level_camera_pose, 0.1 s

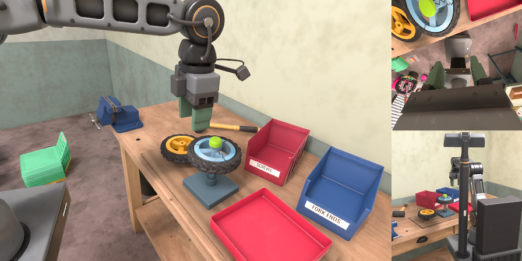R 6 213 425, 0 100 0, 45 0 -89, 54. Camera 519, 2 50 87, 100 -5 0
R502553356500600500545500411054

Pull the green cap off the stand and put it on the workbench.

R509557366500600500552500414054
